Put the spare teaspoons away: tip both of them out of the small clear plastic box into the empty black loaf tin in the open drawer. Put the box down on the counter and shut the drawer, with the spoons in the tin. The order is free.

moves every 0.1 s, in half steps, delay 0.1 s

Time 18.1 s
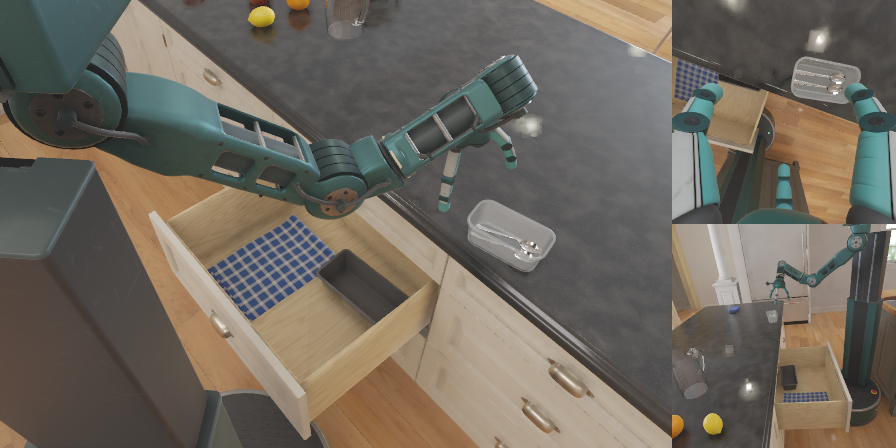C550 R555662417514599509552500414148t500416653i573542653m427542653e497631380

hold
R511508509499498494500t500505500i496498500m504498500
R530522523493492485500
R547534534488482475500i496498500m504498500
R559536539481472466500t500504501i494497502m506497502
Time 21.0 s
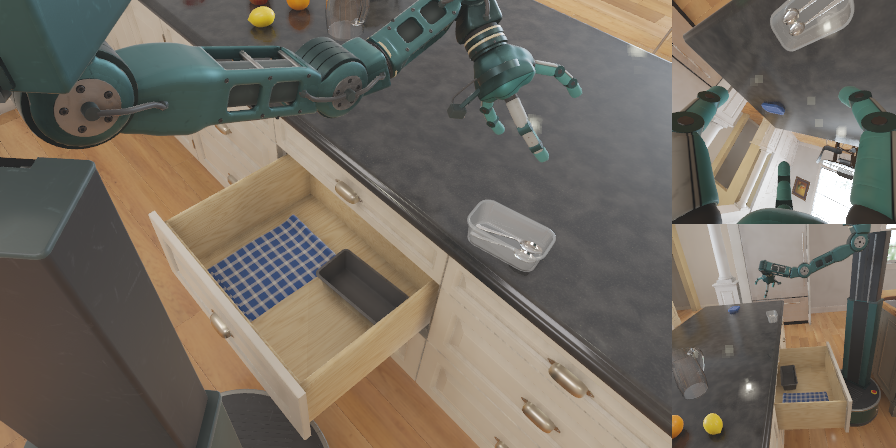C550 R583641422563576484514509599139t500422653i567539653m433539653e497610409

R484446499449466512500
R482446499447468514500
R482444499447470514500
R482442501447470514500
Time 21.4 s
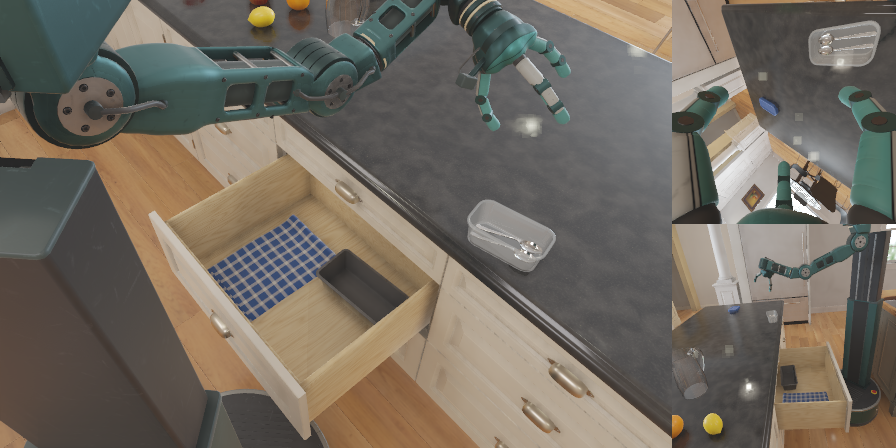C550 R579629422562574472488544589139t500422653i567539653m433539653e493612412

R480442500447470514500
R478442500445472513500
R480446500447476512500
R480450502451478510500
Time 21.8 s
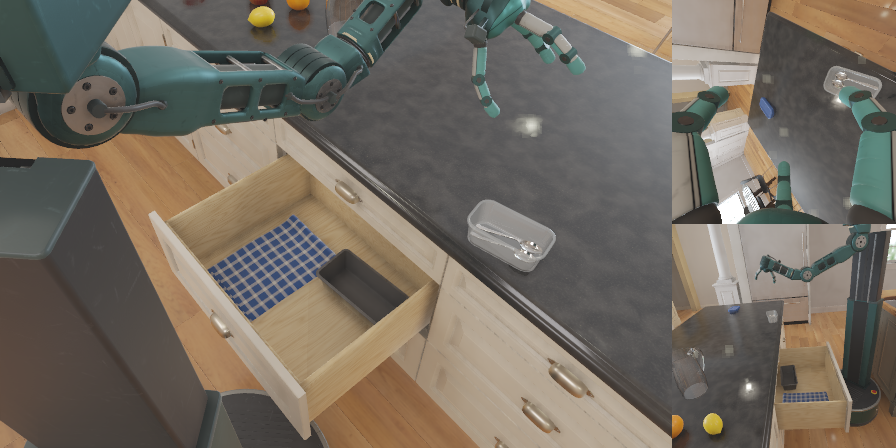C550 R575617421562566457467571562139t500422653i567539653m433539653e489615414

R484460503459482509500
R488470501469488505500
R494482500482492502500
hold
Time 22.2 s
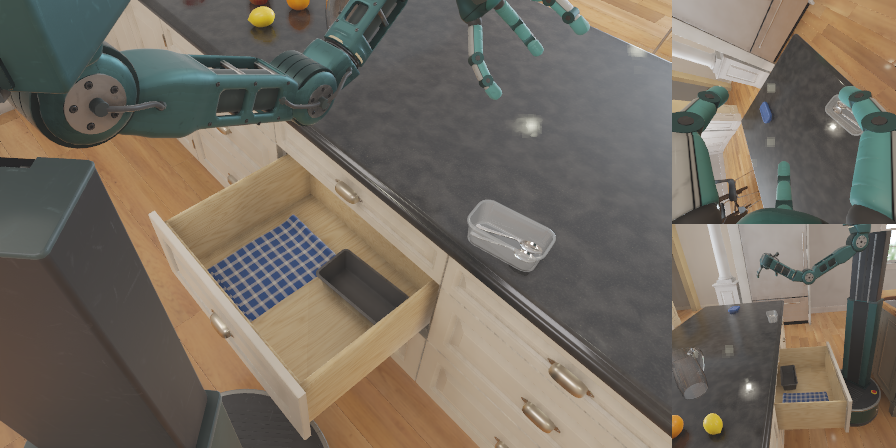C550 R572609421564557448457582537139t500422653i567539653m433539653e486618415

R500498500498500500500
hold
hold
hold
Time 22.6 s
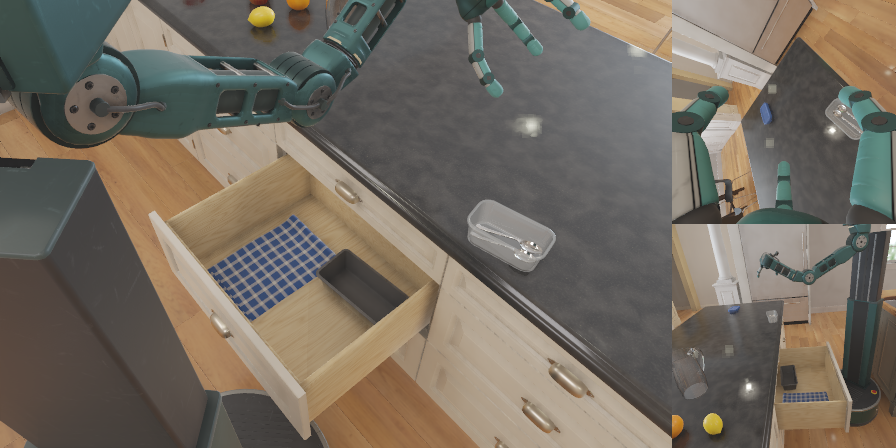C550 R572608421564556448457583535139t500422653i567539653m433539653e486619415

R500504500
R500510500e500510500
R500518498e500520500
R500528500e500530500
R500536500e500536500
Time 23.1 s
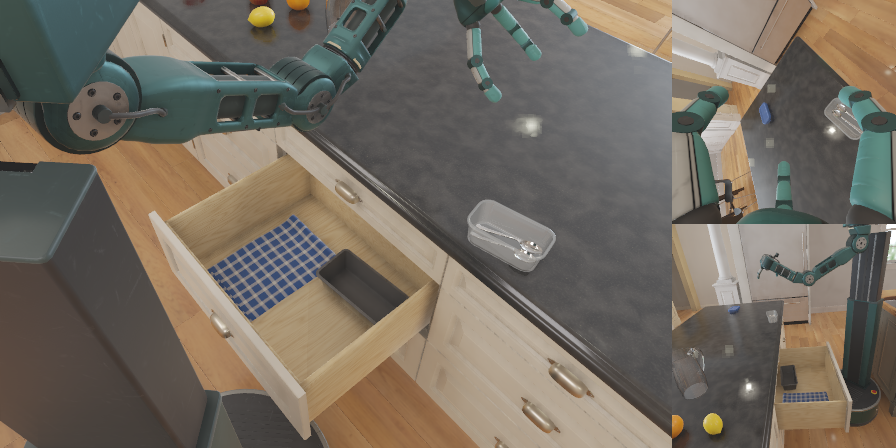C550 R572611421564556448457583535139t500422653i567539653m433539653e486621415

R500544500e498544500
R500550500e498548498
R500556500e498550498
R500552500e498548498
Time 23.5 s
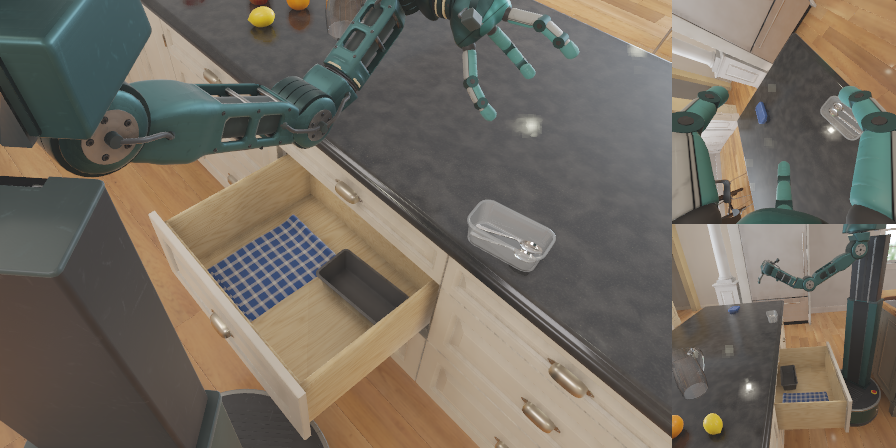C550 R572621421564556448457583535139t500422653i567539653m433539653e486629415

R500544500e500546500
R500546500e500546500
R498546500e498548500
R498548500e498548500
